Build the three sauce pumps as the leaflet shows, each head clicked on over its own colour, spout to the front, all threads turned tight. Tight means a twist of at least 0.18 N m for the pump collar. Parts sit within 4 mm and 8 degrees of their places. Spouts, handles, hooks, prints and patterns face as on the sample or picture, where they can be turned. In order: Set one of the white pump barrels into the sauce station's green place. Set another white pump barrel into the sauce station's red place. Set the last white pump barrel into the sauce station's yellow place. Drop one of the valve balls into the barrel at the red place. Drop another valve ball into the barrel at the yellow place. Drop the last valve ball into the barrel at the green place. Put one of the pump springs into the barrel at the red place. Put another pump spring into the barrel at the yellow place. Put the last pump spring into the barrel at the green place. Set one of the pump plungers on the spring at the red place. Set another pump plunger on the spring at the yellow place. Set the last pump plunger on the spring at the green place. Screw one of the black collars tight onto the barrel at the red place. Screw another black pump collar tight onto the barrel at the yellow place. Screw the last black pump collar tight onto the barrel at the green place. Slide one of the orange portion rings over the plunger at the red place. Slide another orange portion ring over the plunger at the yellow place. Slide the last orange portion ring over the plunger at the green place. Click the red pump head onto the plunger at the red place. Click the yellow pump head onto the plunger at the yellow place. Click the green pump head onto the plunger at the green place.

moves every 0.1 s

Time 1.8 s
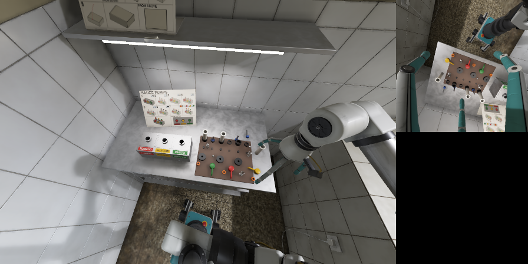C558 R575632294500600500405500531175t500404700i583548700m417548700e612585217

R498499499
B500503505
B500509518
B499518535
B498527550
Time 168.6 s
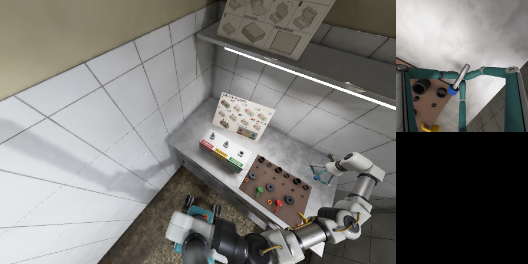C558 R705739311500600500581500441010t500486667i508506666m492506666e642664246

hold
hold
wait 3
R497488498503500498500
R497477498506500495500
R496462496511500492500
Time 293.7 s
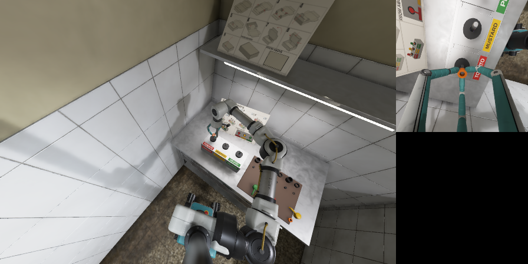C558 R532723384500600500422500437019t500486699i513508699m485509699e589646315

R499506499
R499513499
R499521499
R499524499m512494496
R498523499
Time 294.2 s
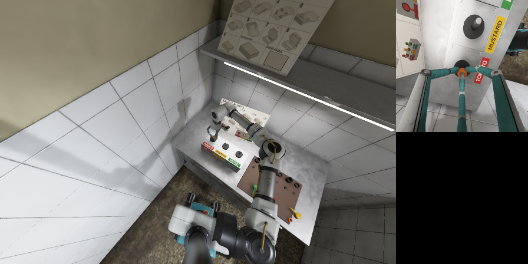C558 R532730384500600500422500437019t500486699i514508699m485509699e589649316

R498518499
hold
R499504499
hold
hold
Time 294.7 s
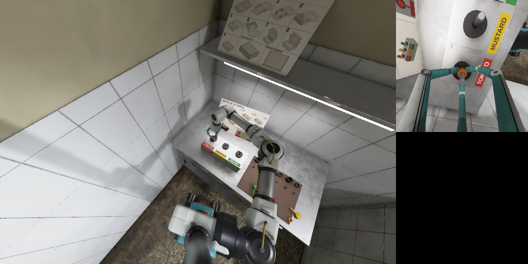C558 R532734384500600500422500437019t500486699i514508699m485509699e589652316

R499499499t500505498i493496497m508496497
R499498499t500502499i497499499m503498499
Rt500499500i501500500m499500500
R498496499t500499500i501501500m499501500
R498492499t500498500i502501500m499501500
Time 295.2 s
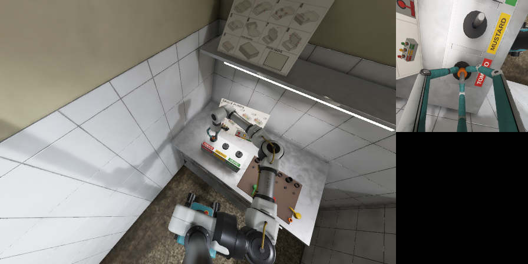C558 R532733384500600500422500437022t500484699i515509699m483510699e589652316

R498485499t500497500i502501500m498501500
R499472499t500493500i505503500m495502500
R499461499t500491500i506503500m494503500
R502458496i505503500m496502500
R506463489
